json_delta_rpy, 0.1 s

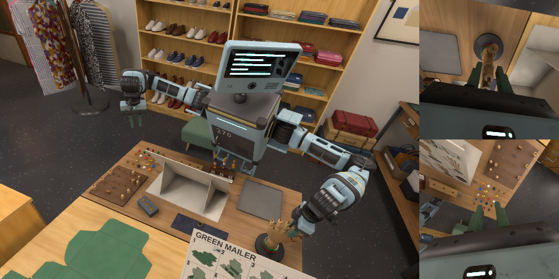R 429 -389 1119, 0 0 -100, 76 -65 0, 26. L 434 432 970, 2 -17 -98, 99 10 0, 31. Base. Camera 998 307 1703, -71 -36 -60, -51 85 10

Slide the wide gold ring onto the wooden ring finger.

{"left": {"position": {"x": -0.3, "y": 2.1, "z": 13.1}}}
